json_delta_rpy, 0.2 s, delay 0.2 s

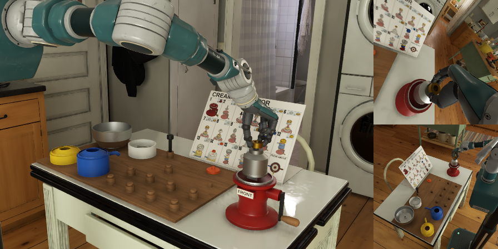R 413 -576 1003, 0 1 -100, 90 -43 0, 25, tips 16 28 124, 24 67 126, 6 70 126, -10 40 60, -21 40 55. Camera -518 -962 1329, 80 53 -27, 56 -83 2

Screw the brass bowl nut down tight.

{"arm": {"position": {"x": 0.1, "y": -0.7, "z": -0.1}, "rotation": {"roll": 0.2, "pitch": 0.0, "yaw": -20.2}, "grip": 0.11, "ring": {"ring_x": -0.9, "ring_y": 0.9, "ring_z": -1.4}, "little": {"little_x": -0.4, "little_y": 1.0, "little_z": -1.7}}}
